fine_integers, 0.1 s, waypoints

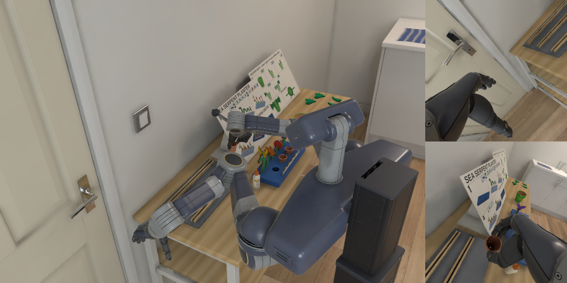R 614 -226 958, 33 8 -94, 24 -97 0, 33, tips 15 22 124, 24 70 125, 6 70 125, -10 42 56, -22 42 51. L 398 341 950, 0 0 -100, -100 0 0, 96, tips 15 12 123, 21 -106 124, 4 -106 125, -13 -107 122, -28 -104 102. Base. Camera -373 765 1891, 63 -55 -55, -69 -72 -5
61432,-22555,95838,-30325,-3637,-5301,3286,1487,2195,12442,2367,7003,12516,627,6959,12509,-1005,4203,5603,-2191,4168,5057,39836,34073,94981,22209,-22210,-38,9600,1509,1204,12307,2107,-10567,12423,400,-10620,12530,-1251,-10688,12155,-2812,-10438,10221,0,0,0

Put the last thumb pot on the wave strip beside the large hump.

55498,-26375,96468,-30219,-4056,-5283,1832,1590,3686,12112,2267,6190,12346,612,6236,12299,-1017,4221,5593,-2155,4171,5043,39807,33977,95056,22219,-22223,-25,9600,1509,1204,12307,2107,-10567,12423,400,-10620,12530,-1251,-10688,12155,-2812,-10438,10221,49,78,-3
